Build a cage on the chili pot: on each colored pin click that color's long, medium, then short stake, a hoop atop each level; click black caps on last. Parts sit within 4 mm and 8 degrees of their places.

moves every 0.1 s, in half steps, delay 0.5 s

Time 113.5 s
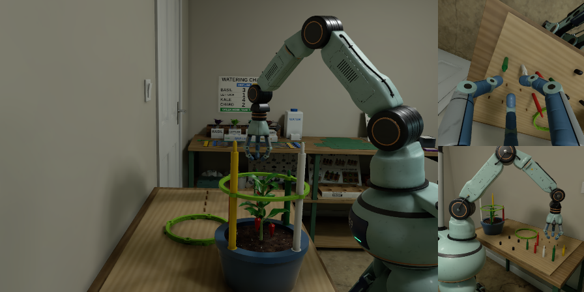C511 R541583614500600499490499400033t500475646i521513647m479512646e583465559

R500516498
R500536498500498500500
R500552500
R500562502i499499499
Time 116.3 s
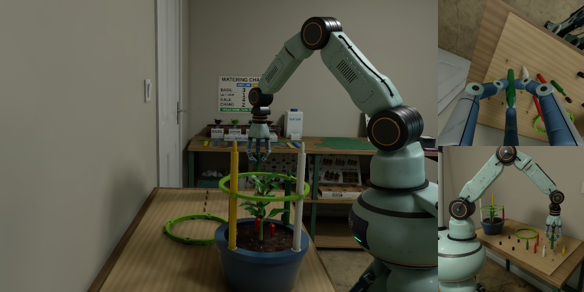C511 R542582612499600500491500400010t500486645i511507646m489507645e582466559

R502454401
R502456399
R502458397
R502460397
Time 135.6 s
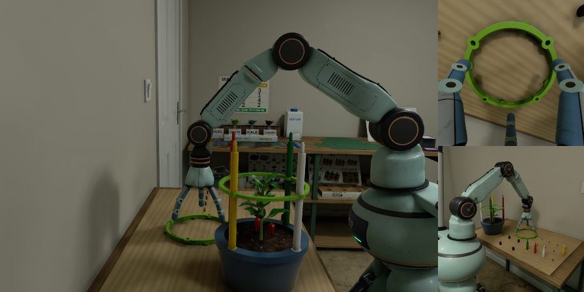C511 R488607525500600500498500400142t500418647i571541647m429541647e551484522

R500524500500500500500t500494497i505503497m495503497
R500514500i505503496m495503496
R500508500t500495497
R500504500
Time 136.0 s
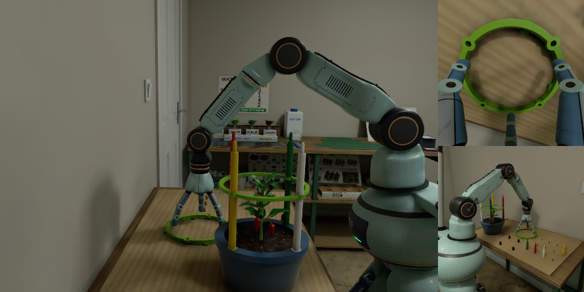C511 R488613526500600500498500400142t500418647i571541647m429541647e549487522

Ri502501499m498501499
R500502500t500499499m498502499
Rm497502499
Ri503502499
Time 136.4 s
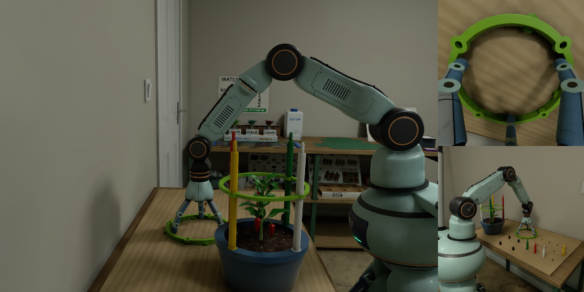C511 R488618526501600500498500400142t500414644i574543645m426542645e547491522

hold
R500500500t500498499i503502498
R500484500i504502498m496503498
R500462498
R506432501i504502498
R510408502t500497499i504502497m495503497
R516398503500502500500i505502497
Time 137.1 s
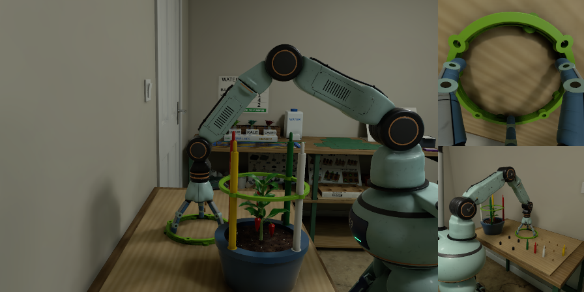C511 R488618526501600500498500400142t500413643i575543644m425543644e546491522

R522396504500504500500t500496499
R526396503500508498500m494503496
R530396501498510498500i505503497
R533396498498510500500t500496498
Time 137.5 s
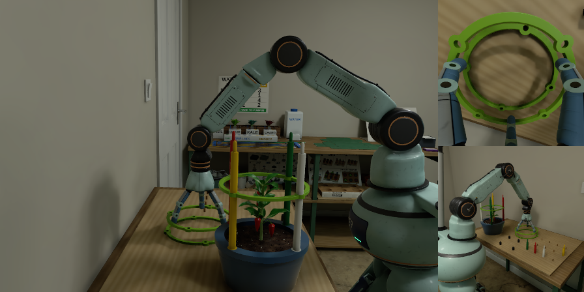C511 R490605526500600500498500400142t500413643i575544644m425544644e552482522

R535396496500512500500i506503497m493504496
R538398493500512498500
R541400489500512498500m493504496
R542402483500512498500t500496498i507503496
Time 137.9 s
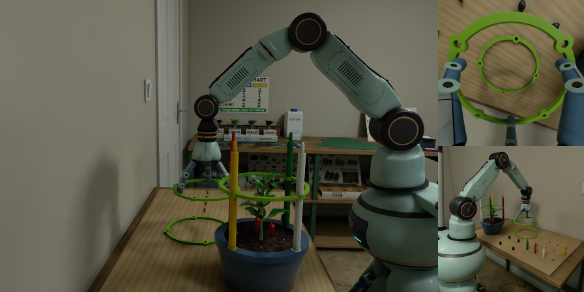C511 R494585526500600500494500400142t500413644i575543644m425543644e561471521

R545404478500512498500t500497498m492504496
R544408469498512498500
R545410463498512498500m492504495
R547414454500512498500i508503496m492504495
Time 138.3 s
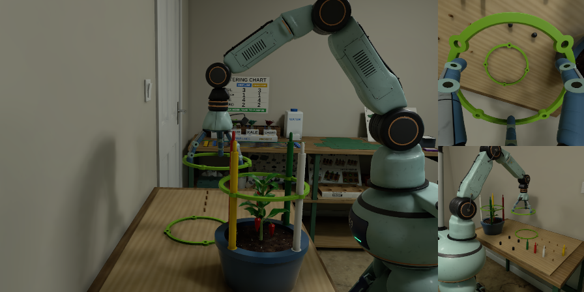C511 R503559525499600500484500401142t500413644i575544644m425543644e580455520

R545420441500512498500t500497499
R543430429498512498500
R541442420498514500500i508503495m491504495
R537456409500514500500t500498499i508503495
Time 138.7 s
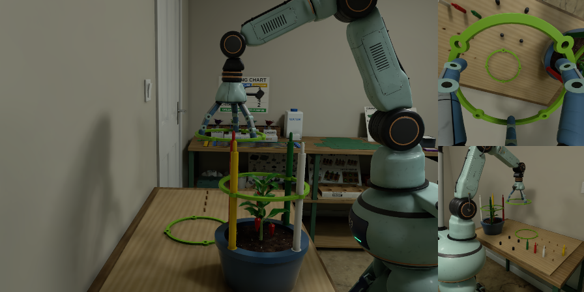C511 R513538518500600500475500403142t500414644i575544644m425544644e596448518

R530470400498512498500i509503495
R521488396498512498500m491503495
R515500393498512498500
R511516392498512500500
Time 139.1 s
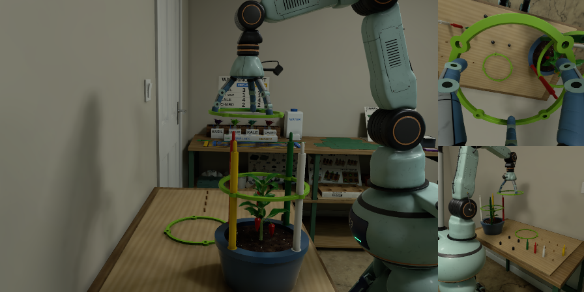C511 R523523504499600500465500406142t500414644i575544644m425544643e608444516

R507528394498512500500i509503495
R502534409498508500500
R497538426498506500500i510503495m491502495
R496534453498506500500
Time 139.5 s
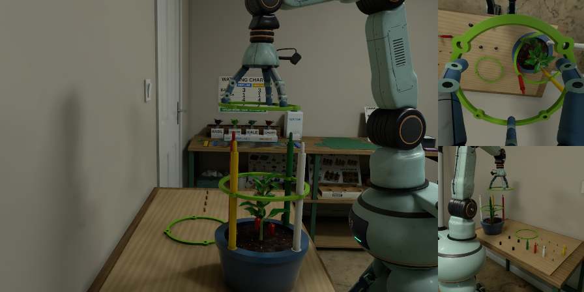C511 R528519482500600501456501410142t500415644i575544643m424545643e608444514

R498526475t500498499
R500516490
Rm490502495
Ri510504494
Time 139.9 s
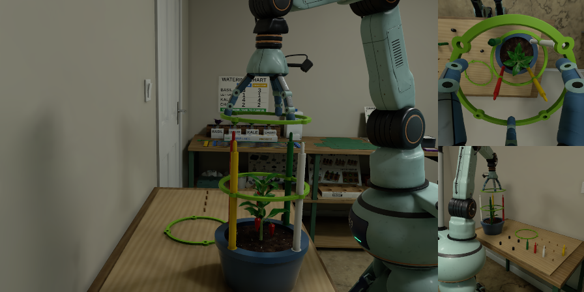C511 R529525464500600501451501413142t500415644i575544643m424545643e602446509

Rt500498500
hold
R500502502
R501506504502500498500
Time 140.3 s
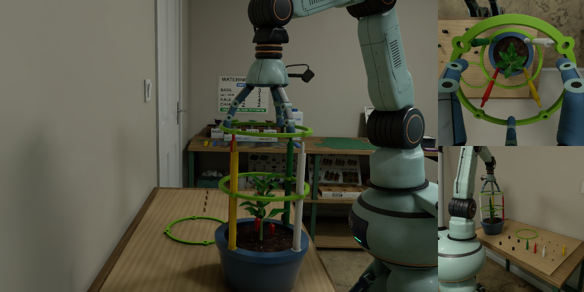C511 R529530459500600500449500414142t500415644i576544644m424545643e599447506

R502510502
R500512500t500497498
R500514500m491501495
R500514500i511504493
R500516500
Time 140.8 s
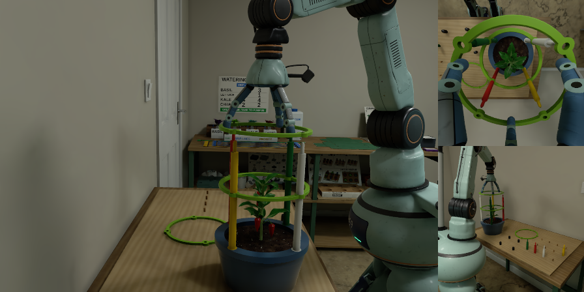C511 R529530459500600500449500414142t500416645i576544644m424544643e599447506

R500518500
R500518500
R500518500m490503495
R500516500
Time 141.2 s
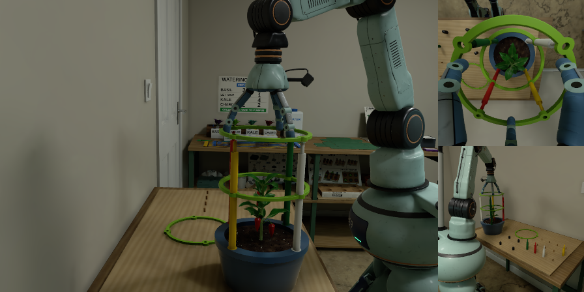C511 R529533459501600501449501414142t500416645i576544644m424544643e598448505

R500510498
R500504500
R500502500m490504494
hold
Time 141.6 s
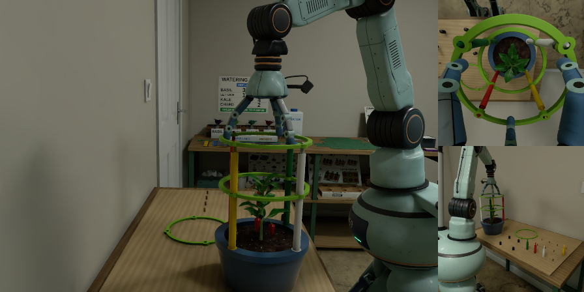C511 R529536459501600501449501414142t500416644i577544643m424543643e597448505

R500500500500500500500
Rt500496499i500500501m500501500
Rt500497499i499500501
Rt500499500i497499502m502500501
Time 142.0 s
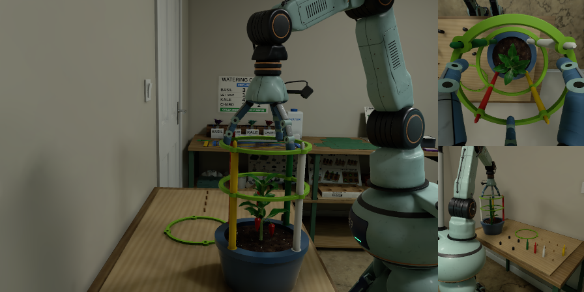C511 R529539459501600501449502414142t500416644i576544643m424543644e597448504

Rt500502501i496499502m504498502
Rt500503503i496498503m504498503
Rt500503502i497498502
hold
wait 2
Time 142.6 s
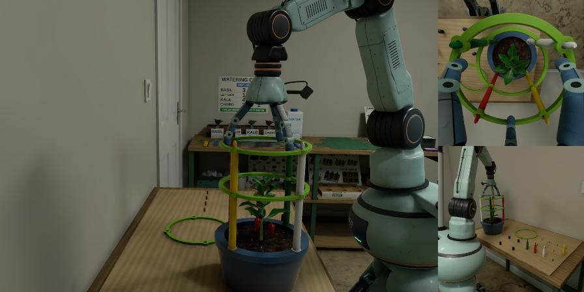C511 R529539459501600501449502414142t500415644i574543644m426543644e597448504

R500482500t500506500i495497500m506497500
R500460502t500512500i489494500m511494500
R501436514t500511500i490494500
R504424533t500509500i490494500m509495500
R506438566t500506500i490494500m509495500
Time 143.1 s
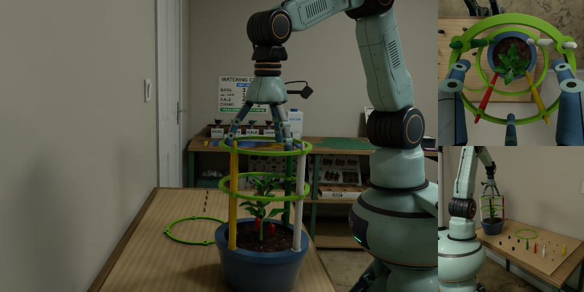C511 R529539459501600501449502414142t500418647i571541646m428541647e597448504

R507464595t500505500i490494500m509494500
R509486607502498498500t500505500i490494500m509495500
R511502610502496498500t500507500i490494500m509495500
R509512609500496500500t500508500i490494500m509495500
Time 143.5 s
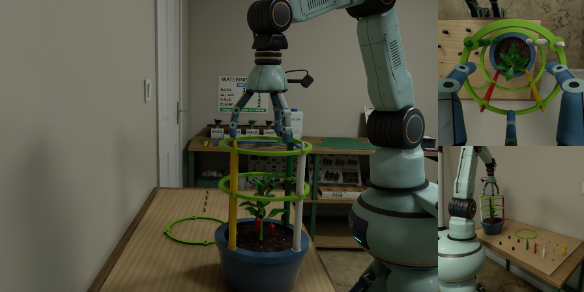C511 R529531460501600501449502414127t500429647i562536647m438536647e599447506

R509518607t500508500i490494500m509495500
R509526609502496500500t500508500i490494500m509494500
R509532609t500508500i489494500m510494500
R507534605502496500500t500508500i489494500m510494500
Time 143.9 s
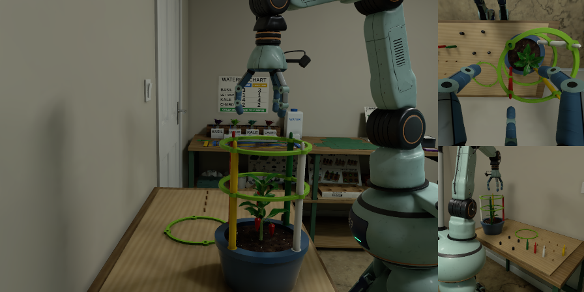C511 R531521479501600501449501414105t500436647i550529647m448530647e608444514

R508538603502496500500t500510500i489494500m511494500
R507544605502496500500t500512500i489494500m511493500
R508546603504496501500t500512500i495497500m511494500
R508550601504496501500t500513500i496498500m506497500
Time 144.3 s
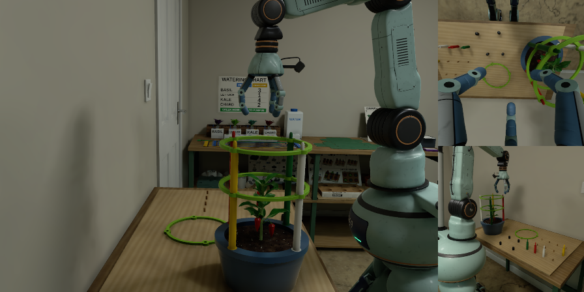C511 R533526506501600500452500412079t500447647i537521647m460523647e617443517

R506552601502496500500t500513499m504498499
R507556599502496500500t500504499i494497498m506497498
R507558599502496500500t500508497i486492494m514492494
R507560595502496500500t500503500i496498499m503498499
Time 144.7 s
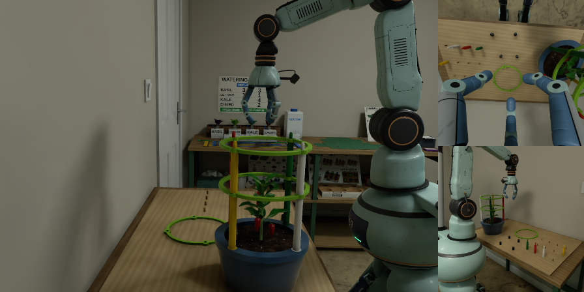C511 R535534529501600500455500411051t500460647i525514647m473516647e615443517

R508562593502496500500t500509497i492495496m508495496
R508566591502496500500t500500502i508504503m493504503
R508570591502496500500
R506574589502496500500t500497502
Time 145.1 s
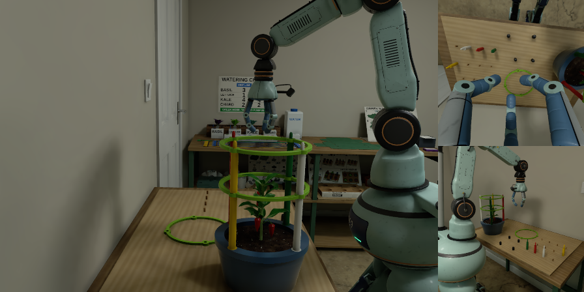C511 R537544548500600500457500410036t500472646i522513647m478513646e610444520

R507576587502496500500
R507578583
R506580578502498500500
R506584568502496500500
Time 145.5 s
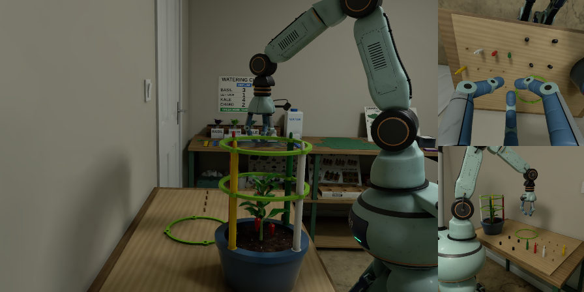C511 R538557568500600499460499408020t500478645i514508643m486508643e599447528

R503584560
R503576541
R502562525
R500536510
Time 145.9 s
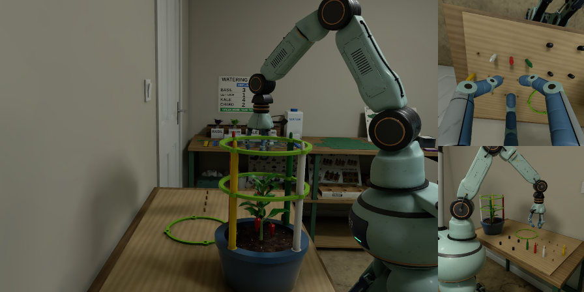C511 R540573587500600499463499407033t500475647i521512646m479512646e588455541

hold
hold
hold
R500518500
